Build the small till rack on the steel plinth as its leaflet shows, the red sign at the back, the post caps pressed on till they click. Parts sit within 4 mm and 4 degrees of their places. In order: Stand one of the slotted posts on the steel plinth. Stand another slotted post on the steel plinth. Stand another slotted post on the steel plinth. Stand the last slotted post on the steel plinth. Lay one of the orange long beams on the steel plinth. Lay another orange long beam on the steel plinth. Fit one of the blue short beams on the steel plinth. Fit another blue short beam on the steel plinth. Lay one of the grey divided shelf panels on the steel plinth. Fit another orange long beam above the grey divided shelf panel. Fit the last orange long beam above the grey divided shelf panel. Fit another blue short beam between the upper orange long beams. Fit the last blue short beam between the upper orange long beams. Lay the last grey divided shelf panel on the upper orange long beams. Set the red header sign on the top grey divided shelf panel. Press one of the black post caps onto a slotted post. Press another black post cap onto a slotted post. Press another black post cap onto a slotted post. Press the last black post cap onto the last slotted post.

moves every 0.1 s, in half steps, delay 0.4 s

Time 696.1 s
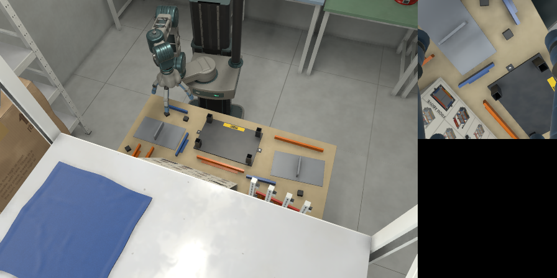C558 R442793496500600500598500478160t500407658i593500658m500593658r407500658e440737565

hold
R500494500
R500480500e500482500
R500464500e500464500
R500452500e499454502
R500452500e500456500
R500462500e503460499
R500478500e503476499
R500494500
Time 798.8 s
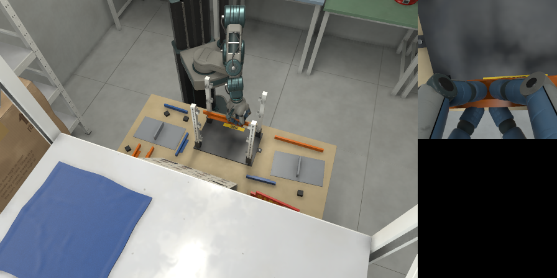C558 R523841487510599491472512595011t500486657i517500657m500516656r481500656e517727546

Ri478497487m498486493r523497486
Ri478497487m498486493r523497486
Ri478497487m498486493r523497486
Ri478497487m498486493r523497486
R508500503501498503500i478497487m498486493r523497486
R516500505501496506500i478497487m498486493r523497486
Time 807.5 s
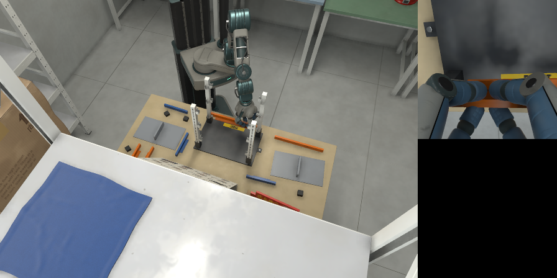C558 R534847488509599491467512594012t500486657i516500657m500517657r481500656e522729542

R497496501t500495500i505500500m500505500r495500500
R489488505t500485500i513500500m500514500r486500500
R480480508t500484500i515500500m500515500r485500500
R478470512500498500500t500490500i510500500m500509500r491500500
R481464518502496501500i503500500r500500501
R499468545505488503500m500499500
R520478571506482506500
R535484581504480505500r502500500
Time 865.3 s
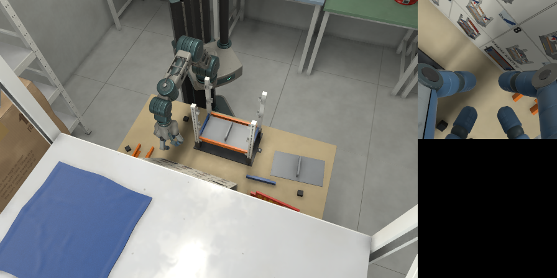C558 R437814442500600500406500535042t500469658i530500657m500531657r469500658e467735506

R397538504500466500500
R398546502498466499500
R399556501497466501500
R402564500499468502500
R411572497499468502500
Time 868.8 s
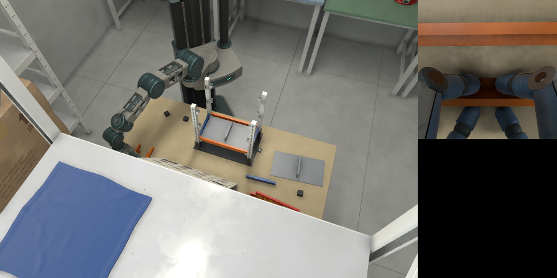C558 R378865441500600500408500460031t500476658i525500657m500526657r475500658e421775493

Rt500501500i495500500m500496500r501500500
Ri495500500m500496500
Rt500503499i499500500m500499500r503500499
Rt500508496i493500496m500492496r511500495
Rt500513494i485500492m500485492r519500491
Rt500516492i479500488m500479488r523500487
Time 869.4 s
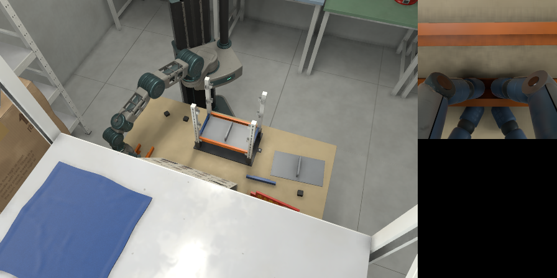C558 R378865441500600500408500460019t500482658i518500658m500520658r481500658e421775493

Ri481500489m500481489
R500498500t500514493
R500490500
R500480500r521500488
R500472500
R500470500
R500474500
R500482500
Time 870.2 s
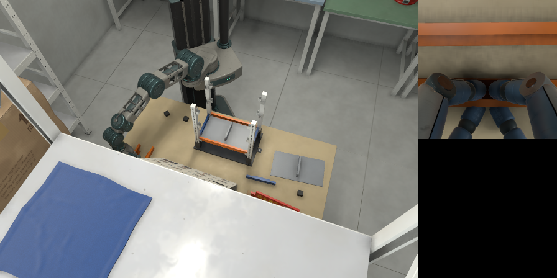C558 R378864441500600500408500460014t500484657i516500656m500517656r483500657e421775494

R500490500
hold
hold
hold
R512478510500498500500
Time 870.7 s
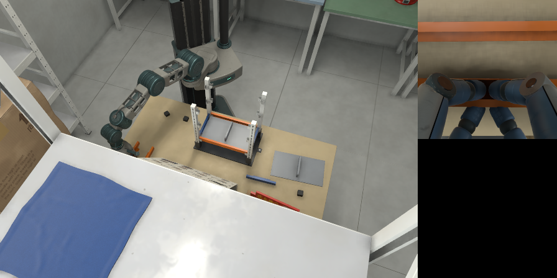C558 R378858441500600500408500460014t500484657i516500656m500517656r483500657e422771494

R523452523500496500500
R538424532498494499500
R546410540500492500500
R552402541500490500500
R559400541501488498500
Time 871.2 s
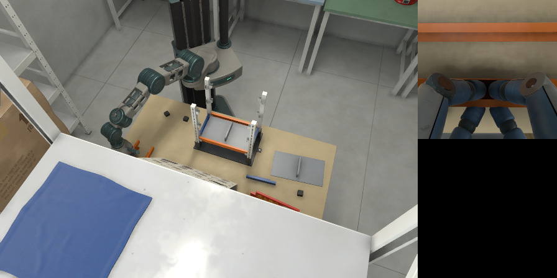C558 R379854442500600500409500459014t500484657i516500656m500517656r483500657e423769495

R565400540503484499500
R571402535503480499500i482499490m499482490r521499488
R579406526503476499500
R586412518504470498500i482499490m499482490r521499488
R595426505504460498500i482499490m499482490r521499488
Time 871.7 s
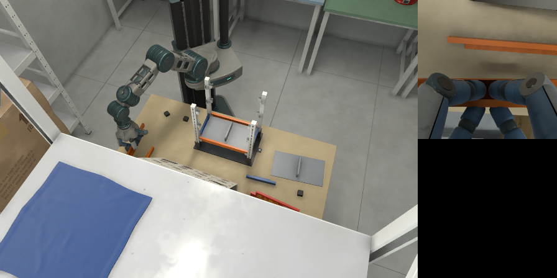C558 R393830453499600499413499451014t500484657i516500656m500517656r483500657e436745505

R602440491501454498500i482499490m499482490r521499488
R609456476501448498500i482499490m498482490r521499488
R613470467503444499500i482499490m498482490r521499488
R613486462503442499500i482499490m498482490r521499488
R614496458501442498500i482499490m498482490r521499488
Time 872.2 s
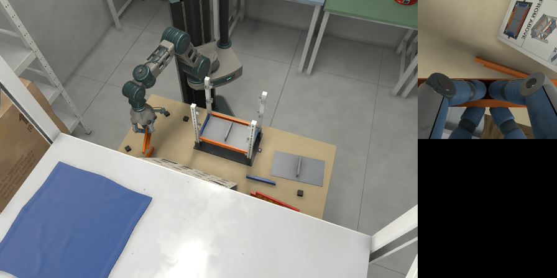C558 R415807457499600500431499428014t500484657i516500656m500517656r483500657e454731516

R614504458500444500500i482499490m498482490r521499488
R615510460500444500500i482499490m498482490r521499488
R619514468500446500500i482499490m498482490r521499488
R621516479500450500500i482499490m498482490r521499488
R625518496501454498500i482499490m498482490r521499488
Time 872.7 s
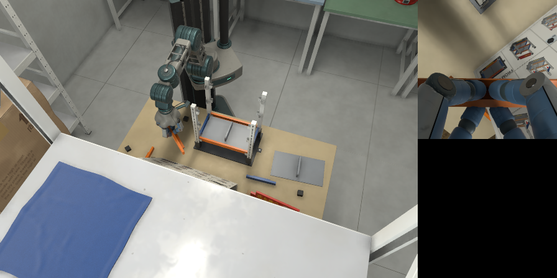C558 R446802448500600500476500403014t500484657i516500656m500517656r483500657e467729517

R624518512501458498500i482499490m498482490r521499488
R616516524500462500500i482499490m498482490r521499488
R600514530500466500500i482499490m498482490r521499488
R568508523500474500500i482499490m498482490r521499488
R536504514502484501500i482499490m498482490r521499488
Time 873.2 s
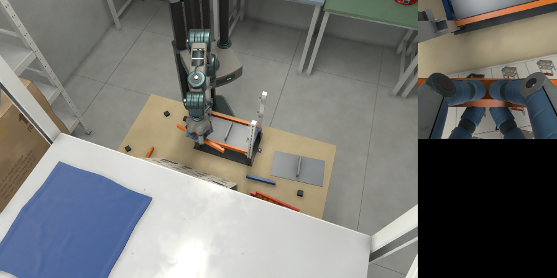C558 R479807443499600501523501403014t500484657i516500656m500517656r483500657e480730513

R514502507502492501500i482499490m498482490r521499488
R506500502t499513493i482499490m498482490r521499488
Ri482499490m498482490r521499488
Ri482499489m498482490r521499488
Rt499513493i482499489m497482490r521499488
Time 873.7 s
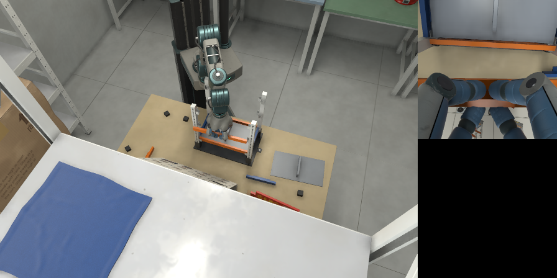C558 R498810448498600501546502411014t500484657i516500656m500517656r483500657e489728517

R499500504501500498500t499513493i482499490m497482490r521499488
R502502508t499513493i482499490m497482490r521499488
R503502514501500498500t499513493i482499490m497482490r521499488
R507500514t499513493i482499490m497482490r521499488
R509500511t499513493i482498490m497482490r521498488
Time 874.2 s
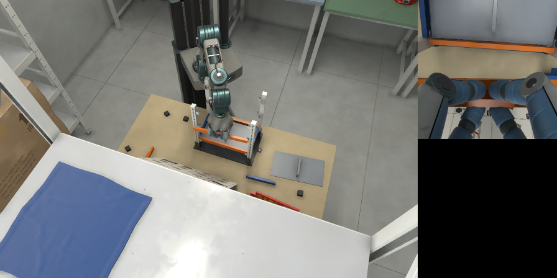C558 R498810448498600501546502411014t500484657i516500656m500517656r483500657e489728517

R512500508t499513493i482498490m497482490r521498488
R512500508t499513493i482498490m497482490r521498488
R509498508t499513493i482498490m497482490r521498488
R508500513500502500500i482498490m497482490r522498488
R508500517500506500500t499513493i483498490m497482490r522498487
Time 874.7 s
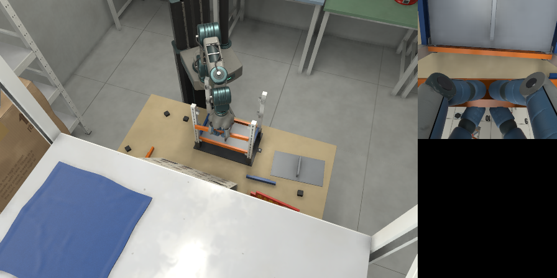C558 R500810451499600502546502411014t500484657i516500656m500517656r483500657e489728519

R506500516500508500500t499513493i483498490m497482490r522498487
R501502513500508500500t499513493i483498490m497482490r522498487
R498506506501506498500t499513493i483498490m497482490r521498488
R499508502t499513493i482498490m497482490r521498488
R498512499t499513493i482498490m497482490r521498488
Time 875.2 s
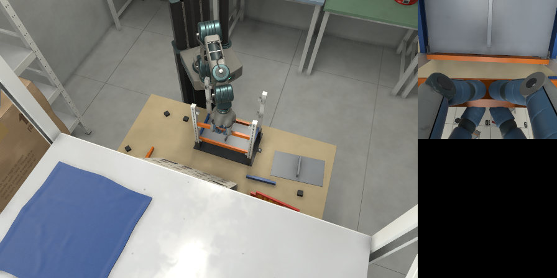C558 R502810455499600502544502410014t500484657i516500656m500517656r483500657e490727522

R500516500t499513493i483498490m497482490r521498488
R499516502t499513493i483498490m497482490r522498488
R499516502t499513494i483498490m497482490r522498488
R500512500t499513494i483498490m497482490r522498488
R500508500t499513494i483498490m497482490r522498488
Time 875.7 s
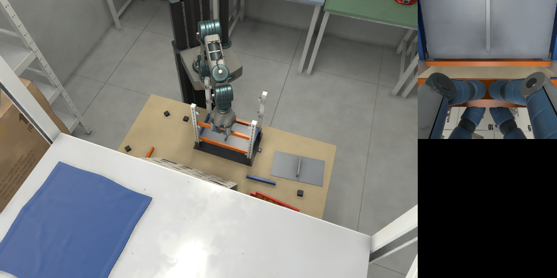C558 R502813456500600502540502409014t500484657i516500656m500517656r483500657e490727523

Rt499513493i483498490m497482490r522498488
Rt499513493i483498490m497482490r521498488
Rt499513493i483498490m497482490r522498488
Rt499513493i483498490m497482490r522498488
Rt499510495i487499493m497486493r517499491
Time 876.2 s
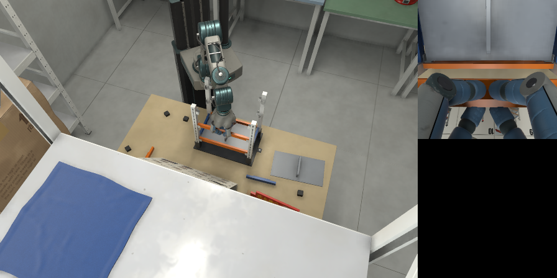C558 R502815456500600502540502409014t500484657i516500656m500517656r483500657e490727522

R500502500t500503499i495499498m499495498r506499498
Rt500499500i501500500m500501500r499500500
R500500500t500497500i503500500m500503500r497500500
R500498500t500495500i505500500m500505500r495500500
R500486500t500485499i514500500m500514500r487500499
R497472498t500484499i516500500m500515500r486500499
R489464491t500491500i509500501m500508501r491500500
R478462478497500501500r497500500
R456468457t500502501m500498501
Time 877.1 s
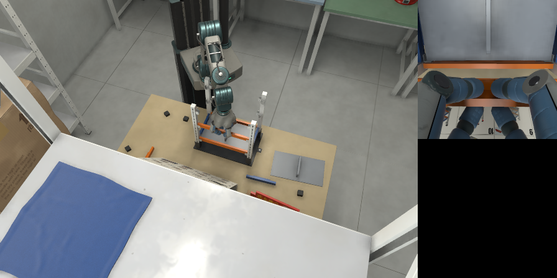C558 R502815456500600502540502409022t500480657i520500657m500521657r479500658e490727522

R439476440498500499500i499500500r501500500
R421484431m500499500
R410488433498500499500
R397496449
R385506467
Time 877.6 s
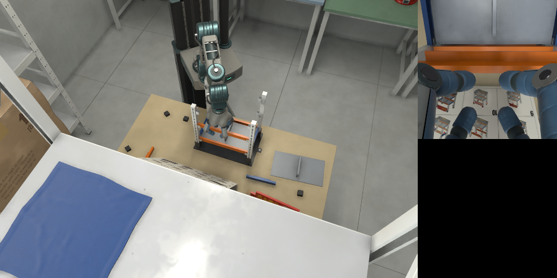C558 R495806450499600501540501409043t500469658i531500658m500531658r469500657e488727521

R380514490
R379520509
R380520522
R381520525
R381522525
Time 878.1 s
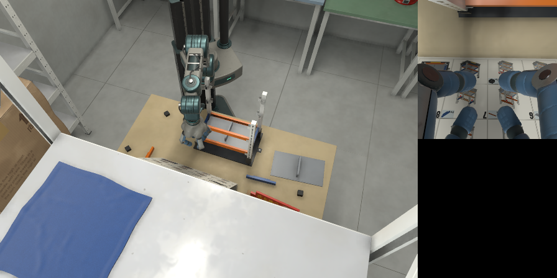C558 R468805436501600501541500409042t500469658i531500658m500530658r469500657e476733508

R381524525
R382528523
R383532521
R386542516
R392554508
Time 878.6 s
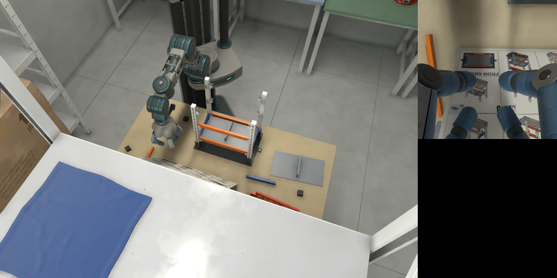C558 R436811442501600500541500409042t500469658i531500658m500530658r469500657e461733509

R408568494
R429580480
R455590466
R477590459
R494574462
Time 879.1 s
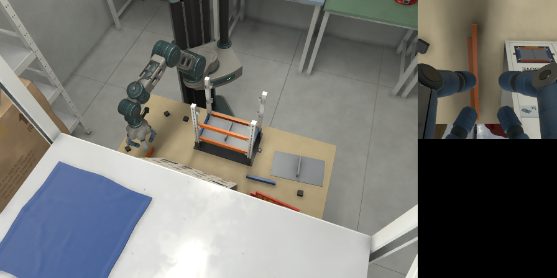C558 R405822446501600500541500409042t500469658i531500658m500530658r469500657e443740506

R503552471
R504526483
R503508492
R501500498
hold
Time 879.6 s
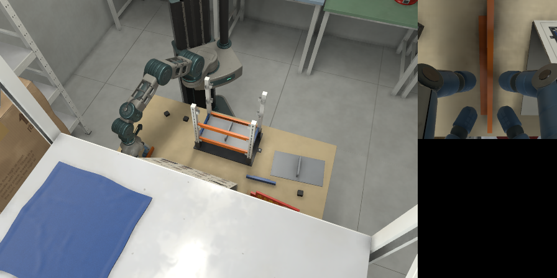C558 R396844437501600501541500409042t500469658i531500658m500530658r469500657e432756496

R502504501
R502520501
R500540500
R501558498
R501562498
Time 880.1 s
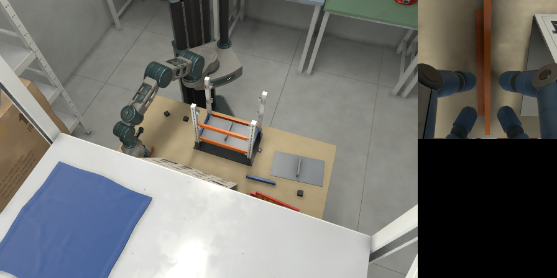C558 R397846436500600500541500409042t500469658i531500658m500530658r469500657e432758494

R502554501
R500542500
R500530500
R500518500
R500508500
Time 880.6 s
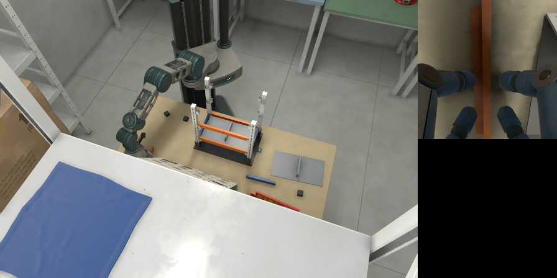C558 R397859436500600500541500409042t500469658i531500658m500530658r469500657e431763492

R500502500
hold
hold
Rt500506500i495500500m500495500r504500500
hold
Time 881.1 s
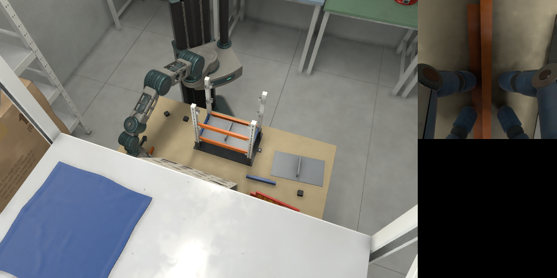C558 R397865436500600500541500409042t500469658i531500658m500530658r469500657e430767490

Rt500506500i495500500m500495500r504500500
Rt500506500i495500500m500494500r504500500
Rt500506500i495500500m500495500r504500500
Rt500506500i495500500m500495500r504500500
Rt500506500i495500500m500494500r504500500
Rt500506500i495500500m500494500r504500501
Rt500501500i495500500m500494500r504500501
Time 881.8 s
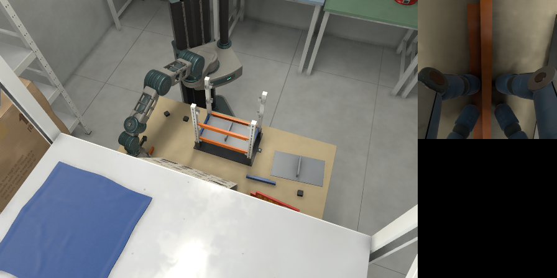C558 R397865436500600500541500409030t500476658i526500658m500525658r473500657e430767490

Rt500500499i499500500m500500499r505500500
Rr506500500
Rr506500499
Rt500505498i493500497m500491497r505500497
Rt500510495i484500492m500483493r512500493
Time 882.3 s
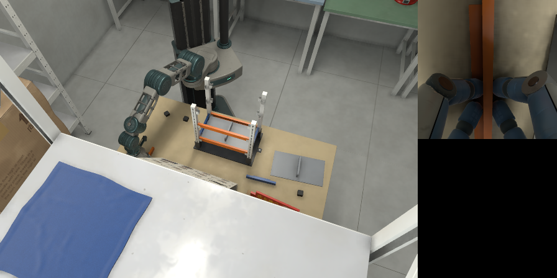C558 R397865436500600500541500409017t500483659i520500658m500519659r479500658e430767490

Rt500515493i477500488m500476489r519500489
Rt500514493i477500488m500477488r520500489
Ri479500488
hold
R500494500
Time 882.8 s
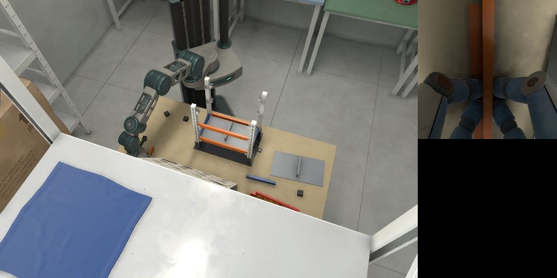C558 R397865436500600500541500409015t500483657i518500657m500518657r483500657e430767490

R500486500
R500478500
R500470500
R500470500
R500476500
R500486500
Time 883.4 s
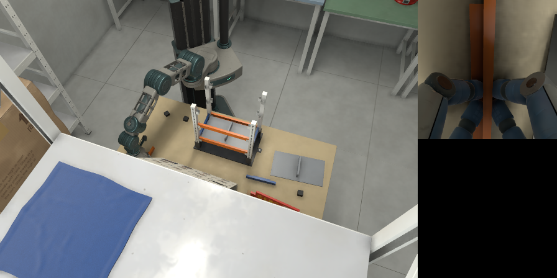C558 R397864436500600500541500409013t500484657i517500657m500516657r483500657e431766491

hold
hold
hold
R500470514500494500500
R500438529500490500500
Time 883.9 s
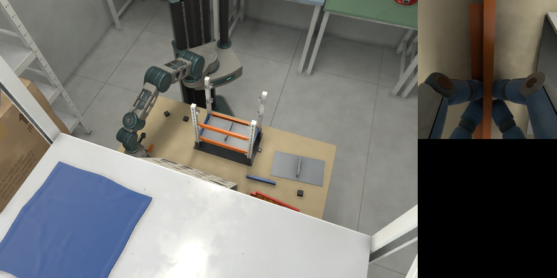C558 R397858436500600500541500409013t500484657i517500657m500516657r483500657e431763492

R501410542499490502500
R504398545500490500500
R509390549501488498500
R514386552503488499500
R521386552503486499500
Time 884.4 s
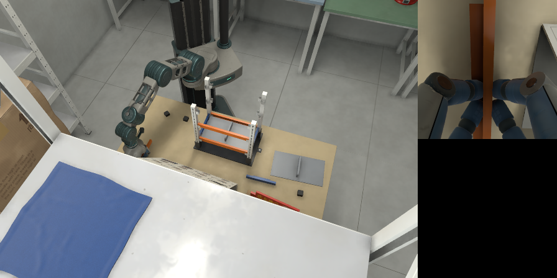C558 R397849440500600500545500411013t500484657i517500657m500516657r483500657e432757495

R527388549501484498500
R535392549501480498500
R543394547503478499500m501479488r520500488e537460560
R557398545503476499500
R566402546503472499500
